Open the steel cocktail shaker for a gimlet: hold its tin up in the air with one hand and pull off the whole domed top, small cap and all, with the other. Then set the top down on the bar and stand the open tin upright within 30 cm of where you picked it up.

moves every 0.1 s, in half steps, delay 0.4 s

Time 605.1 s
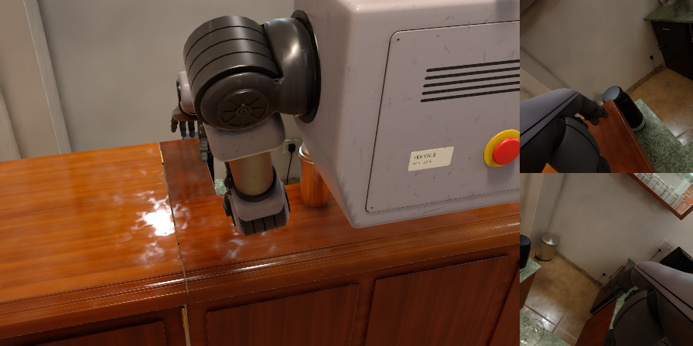C535 R570616530500600500475500597096t515488623i526605624m505606625r484606622l460602603e614630473 L465673522500600500525500403096t515512623i526395624m505394625r484394622l460398603e500644427

hold
B497497504
B490490513
B480481526
B470471539
B463462550
B458456556
B455454560
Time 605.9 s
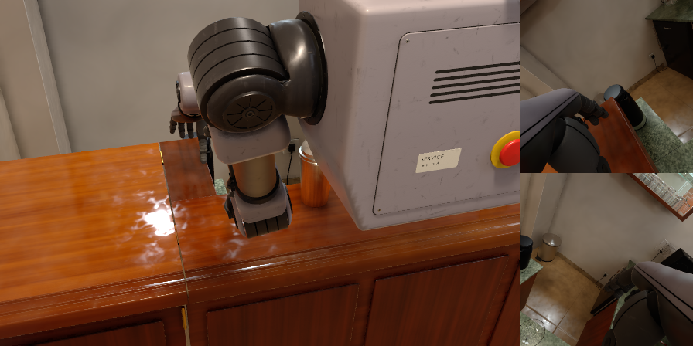C535 R569616529500600500472500596096t515488623i526605624m505606625r484606622l460602603e616630472 L465673517500600500528500404096t515512623i526395624m505394625r484394622l460398603e503644423

B455454560
B458456558
B461459553
B469467543
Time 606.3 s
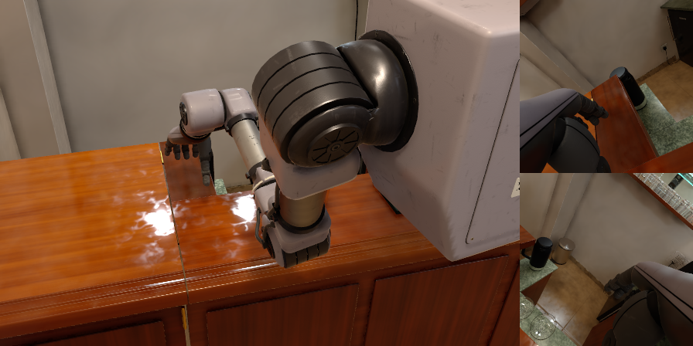C535 R569616519500600500458500591096t515488623i526605624m505606625r484606622l460602603e623630470 L467673491500600500542500409096t515512623i526395624m505394625r484394622l460398603e520644404

B476476532
B486487518
hold
hold
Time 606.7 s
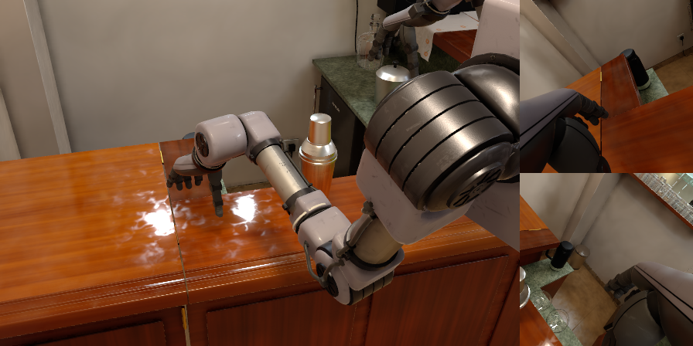C535 R570616509500600500445500583096t515488623i526605624m505606625r484606622l460602603e631630470 L474673467500600500556500417096t515512623i526395624m505394625r484394622l460398603e538644388

hold
hold
hold
hold
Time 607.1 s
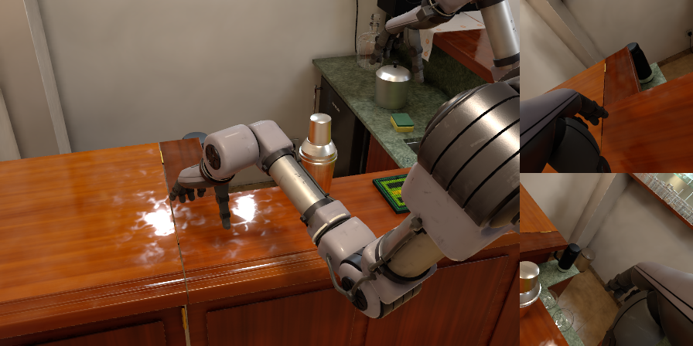C535 R570616507500600500442500581096t515488623i526605624m505606625r484606622l460602603e633630470 L475673462500600500558500419096t515512623i526395624m505394625r484394622l460398603e543644385

R496504501498500502500 L505502507505502493500
R492508501497500506500 L510506514510502485500
R486514502495500509500 L515510520516504476500
R484516502492500511500 L522512526521506471500
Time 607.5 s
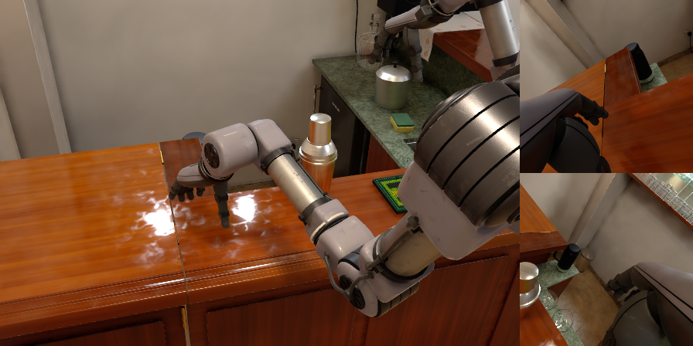C535 R570616507500600500442500581096t515488623i526605624m505606625r484606622l460602603e632630470 L475673462500600500558500419096t515512623i526395624m505394625r484394622l460398603e542644385

R482516501492500511500 L526510528523506467500
R482514501492500511500 L530506529523506467500
R484514500492500511500 L531504525521506467500
R484514500492500511500 L531502525521506467500
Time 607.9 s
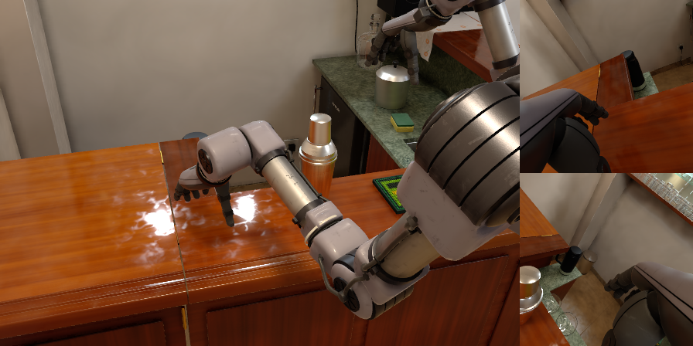C535 R568619507495600496442500581096t515488623i526605624m505606625r484606622l460602603e633631469 L479675466515598510556500417096t515512623i526395624m505394625r484394622l460398603e539644384

R484514500492500511500 L531502523522506465500
R484514500492500511500 L533500521520506465500
R486512500494502511500 L533498519520506465500
R486512500494502511500 L534498517520506465500
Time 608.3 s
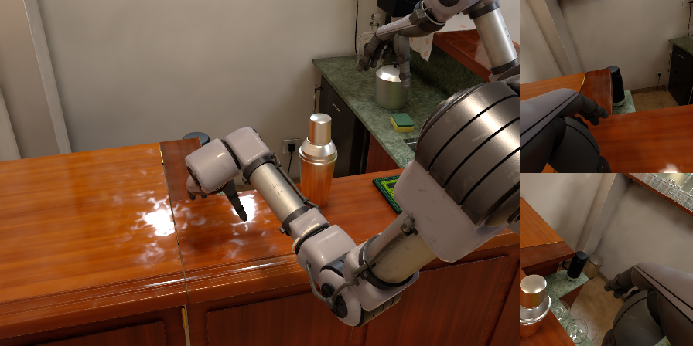C535 R564622507487599491442500581096t515488623i526605624m505606625r484606622l460602603e634632467 L486676472538590523552500415096t515512623i526395624m505394625r484394622l460398603e534645381

R486512500492502511500 L532498515520506465500
R486512500492500511500 L532496515520504465500
R486510498492500511500 L530494515520502465500
R486510498492502511500 L529496510518502464500
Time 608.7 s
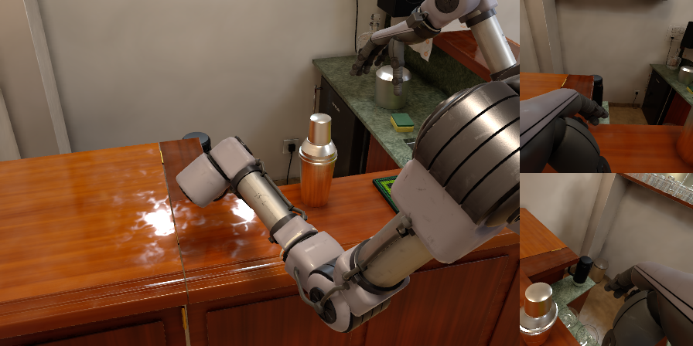C535 R560624507480597486442500582096t515488623i526605624m505606625r484606622l460602603e635634466 L494675477559574533548500412096t515512623i526395624m505394625r484394622l460398603e530645379

R486510500492502511500 L527496510518502464500
R488510500492502511500 L526496512518502464500
R488510500492502511500 L523496512518502464500
R488510500492502511500 L521498511516502464500
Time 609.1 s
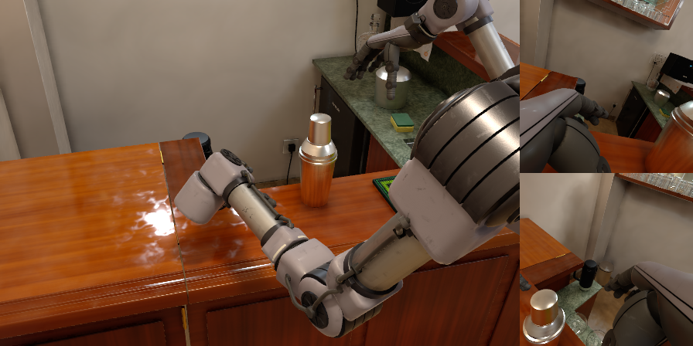C535 R557626507472594481443500582096t515488623i526605624m505606625r484606622l460602603e636635465 L501673480576552539546500411096t515512623i526395624m505394625r484394622l460398603e528645377

R488508500492502511500 L521498511516500464500
R490508502494502511500 L520498513518500464500
R492506501495502509500 L519498511515502470500
R494506501495500507500 L513498508512502477500
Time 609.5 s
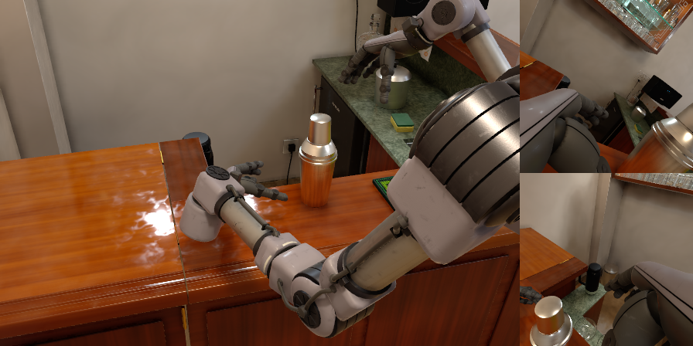C535 R554628506465591476444500583096t515488623i526605624m505606625r484606622l460602603e637636463 L506671482587526543544499410096t515512623i526395624m505394625r484394622l460398603e525644377

R496502499497500504500 L509496507
L504500503503500496500
R500500500
hold
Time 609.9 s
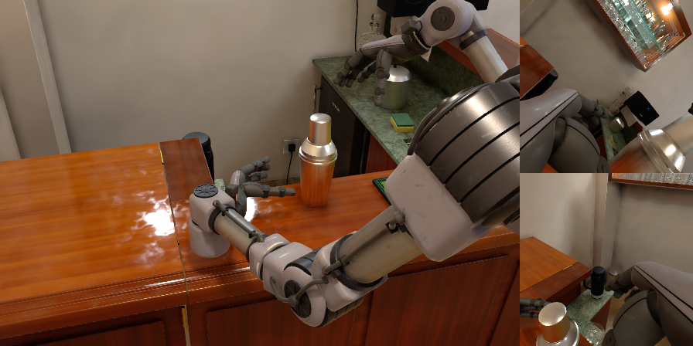C535 R552629506459587472445500583096t515488623i526605624m505606625r484606622l460602603e638637462 L510670485590502544544500410096t515512623i526395624m505394625r484394622l460398603e522642380

hold
hold
hold
Rr501492501l500499501
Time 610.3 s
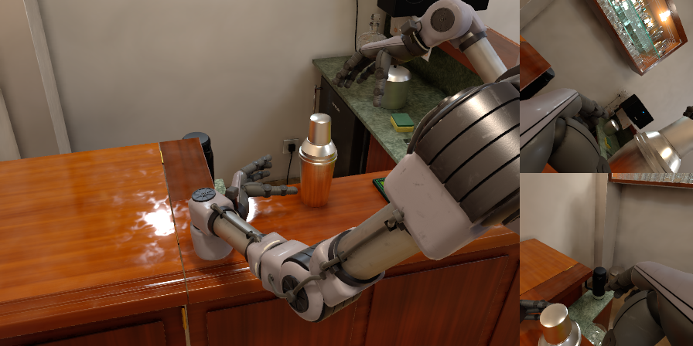C535 R552630506459587472445500583096t515488623i526605624m505606625r484606622l460602603e638637462 L511670485590500544544500410096t515512623i526395624m505394625r484394622l460398603e522641381

Rr503462496l504480506
Rr505438470l511449497
Rr504449450l512440470
Rr501477457l507463452
Rr500496478l502488465
Rr500499493
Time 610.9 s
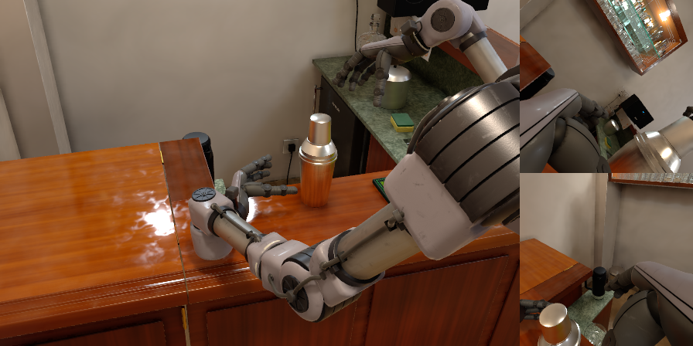C535 R552630506459587472445500583096t515488623i526605624m505606625r488563614l466575609e638637462 L511670485590500544544500410096t515512623i526395624m505394625r484394622l460398603e522641381

Rr500500495l500500495
Rr500501496l500501497 L517504507t500497501i500503501m500503500r500504500l501502501
L546514519t500496501i500505501m500505500r500505500l501503502
R500500500 L570520531500502500500t500495501m500505500r500505500
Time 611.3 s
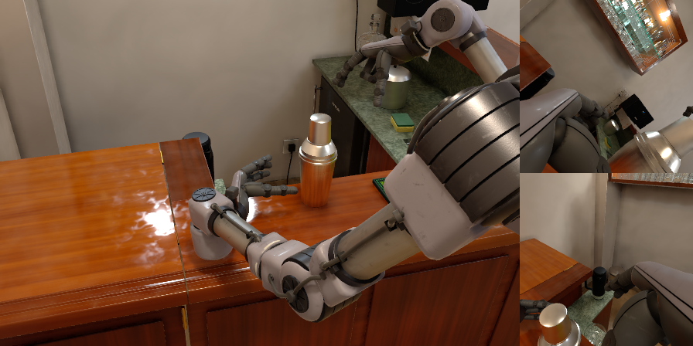C535 R552630506459587472445500583096t515488623i526605624m505606625r489539570l473537563e638637462 L511670485590500544544500410096t515512623i526395624m505394625r484394622l460398603e522641381

L576518534t500495501i500505500m500505500r500505500
L572510533t500494500i500505500m500505500r500505500l500502501
L567508528i500504500m500505500r500505500l501502501
L559506527t500496500i500504500m500505500r500505500l501503501
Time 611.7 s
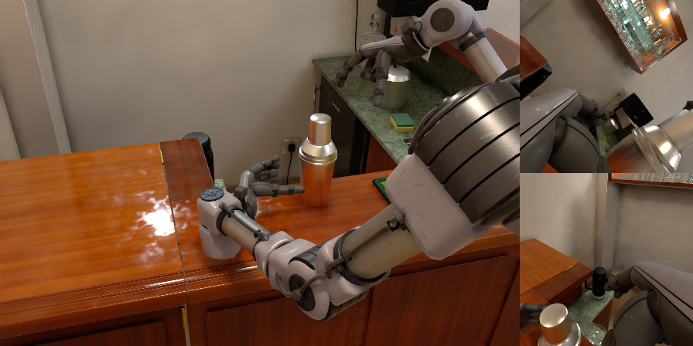C535 R552630506459587472445500583096t515488623i526605624m505606625r489540566l473537560e638637462 L518672488590500543543500410094t515508624i525400626m505398625r484399622l461401605e526642383

L547502523t500495500i500504500m500505500r500505500l501503501
L534500517t500495500i500504500m500505500r500505500l500500501
Lt500496500i500504500m500505500r500505500l500501501
Lt500496500i500504500m500505500r500505500
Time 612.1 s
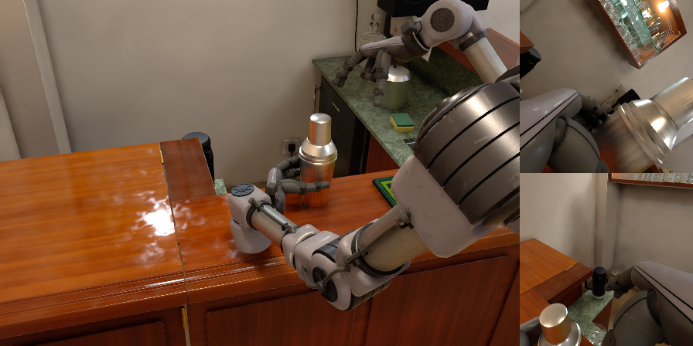C535 R552630506459587472445500583096t515488623i526605624m505606625r489540566l473537560e638637462 L532674495590500543543500410081t515501624i525405626m505405625r485405622l462404606e534642387

Lt500496500i500504500m500505500r500505500l501503501
Lt500496500i500504500m500505500r500505500l501504502
Lt500496500i500504500m500505500r500505500l501502501
Lt499496500i500505500m500505500r500505500l501503501
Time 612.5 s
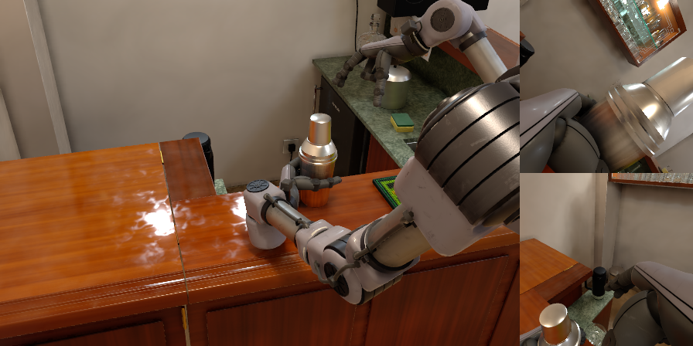C535 R552630506459587472445500583096t515488623i526605624m505606625r489540566l473537560e638637462 L537674497590500543543500410070t515496625i524411626m505411625r486412622l462405607e537641389

Lt499496500i500505500m500505500r500505500l501505501
Lt500496500i500499500m500505500r500505500l501503501
Lt500501500i500499500m500505500r500505500l501504500
Lm500505500r500499500l501506500
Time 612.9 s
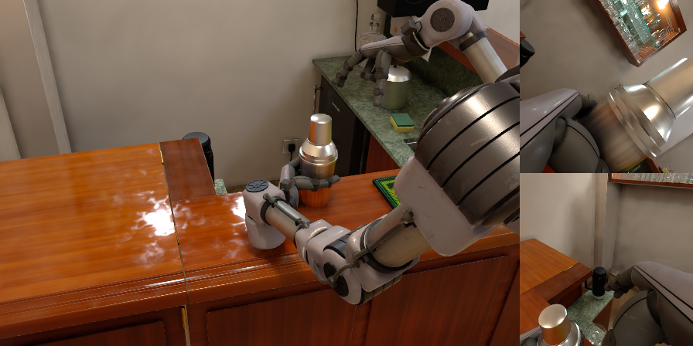C535 R552630506459587472445500583096t515488623i526605624m505606625r489540566l473537560e638637462 L536674497590500543543500410059t515491625i524416625m505418625r486418622l463409608e537641389

Lt500493500i500504500m500501500r500501500l501507500
Lt501478497i499511499m500502499r500502500l501507500
Lt502466493i499516498m500506498r500504499l500502500
Lt502466493i499516498m500509498r500505499l500503500
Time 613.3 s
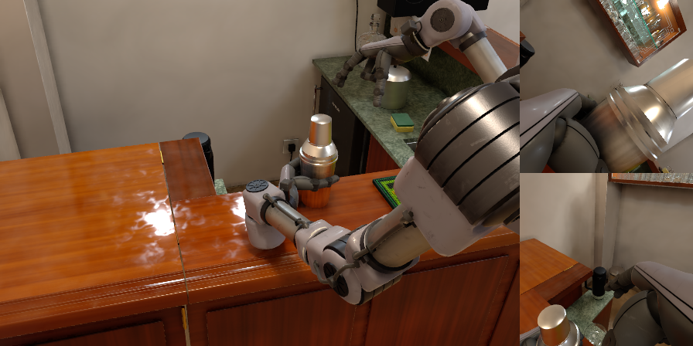C535 R552630506459587472445500583096t515488623i526605624m505606625r489540566l473537560e638637462 L536674497590500543543500410057t515492624i524416625m505423625r486421622l464416609e537641389

Lt501469493m500509498r500505499l500504501
Ll500505501
Ll500504501
Ll500503500
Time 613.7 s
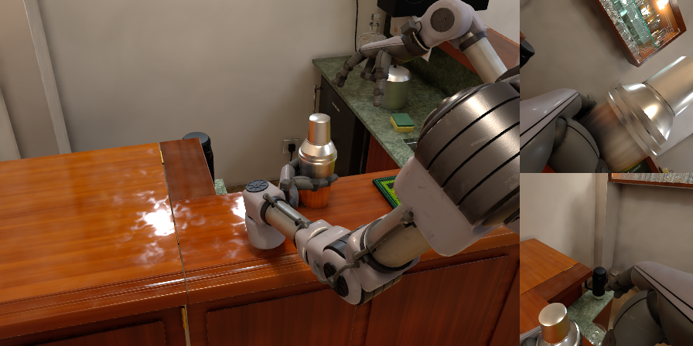C535 R552630506459587472445500583096t515488623i526605624m505606625r489540566l473537560e638637462 L536674497590500543543500410049t516486624i524420625m505423625r486422621l465418609e537641389

R494498497 L500492500500502500500
R485494490 L500478500500506500500
R474490482 L498456500500510500500l500505501
R463488474 L496440499500512500500
R458490469 L495432493500514500500
R454492469 L492432487500516500500l500504500
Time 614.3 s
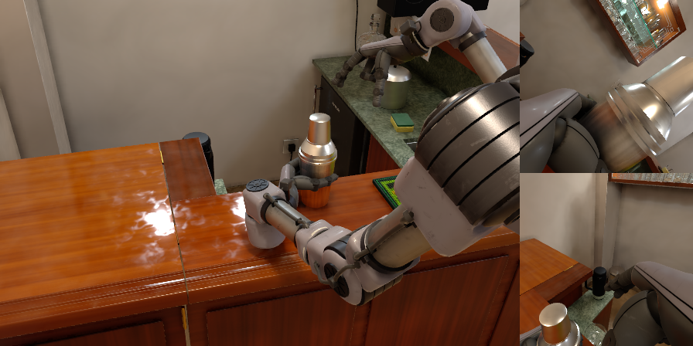C535 R551629506459587472445500583096t515488623i526605624m505606625r489540566l473537560e637637462 L537672497591500541541500409049t515486624i524420625m505423625r486422621l465418609e537641389

R456498469 L491440482500514500500
R456506471 L489454482500512500500
R461514474 L492470485500508498500l500505501
R471518479
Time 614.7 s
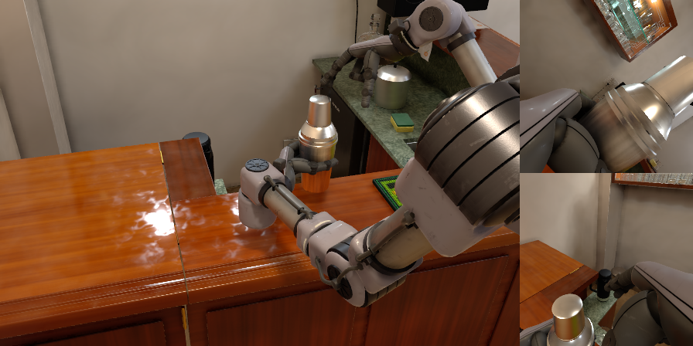C535 R543627500459587472445500583096t515488623i526605624m505606625r489540566l473537560e626639457 L536659495595500532532500405049t515486624i523420625m505423625r486422621l465418609e538642388

R484516487
Ll500504500
R498502500 Ll500503500
Ll500504501
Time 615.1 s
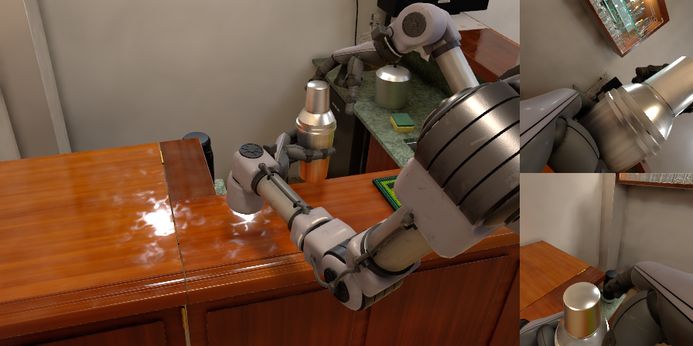C535 R535629494459587472445500583096t515488623i526605624m505606625r489540566l473537560e618641450 L534653492596500527527500404049t515486624i524420625m505423625r486422621l465418609e537642387

Ll500505501
Ll500504501
Ll499503500
R500500502500500502500 Ll499503500
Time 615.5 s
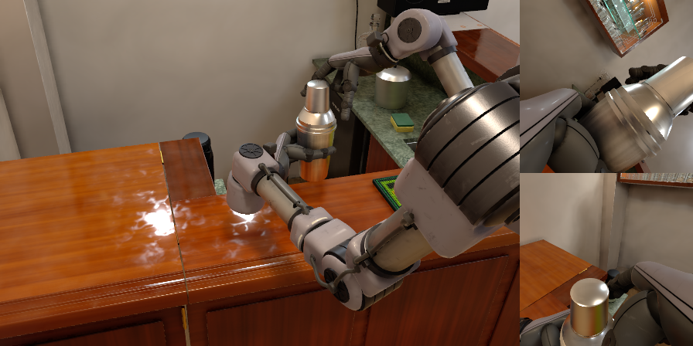C535 R534631494459587472445500583096t515488623i526605624m505606625r489540566l473537560e617641449 L534653492596499527527500404049t515485624i524420625m505423625r486422621l465418609e537642387

Lt501470494l499504500
R500500502 Ll500505501
Ll500505501
Ll500505501
R500502500 Ll499504500
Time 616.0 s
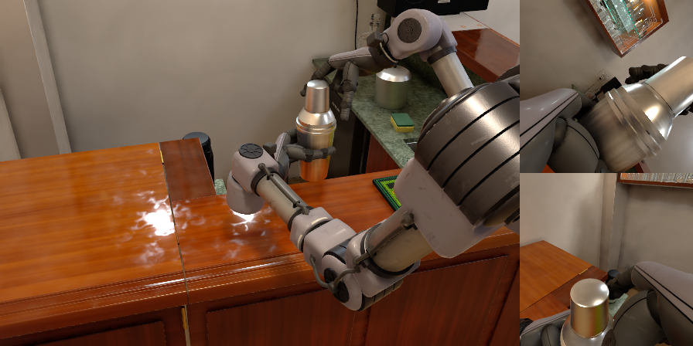C535 R534631494458586472445500583096t515488623i526605624m505606625r489540566l473537560e617641449 L534653492596499527527500404049t515486624i524420625m505423625r486422621l465418609e537642387

R496514497502500500500 Ll499503500
R491526493 Ll499504500
R488534488 Ll500505501
R486534488502500500500 Ll500505501
R487528492 Ll500505501
R489522492 Ll499504501
